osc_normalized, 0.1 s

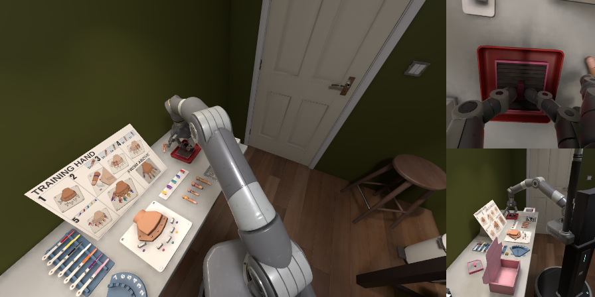R 732 234 897, 0 1 -100, 58 82 0, 11, tips 0 -18 175, 30 103 173, 0 16 178, -30 103 173. Base. Head -11 46. Camera 20 142 1602, 68 -13 -72, -19 -98 0

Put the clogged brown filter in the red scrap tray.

[-0.027, -0.009, 0.074, 0.000, 0.000, 0.000, 0.72, 0.000, -0.017, 0.000, 0.000, 0.067, -0.041, 0.000, 0.028, -0.001, 0.000, 0.067, -0.041, 0.000, 0.000, 0.000, 0.000, 0.000]
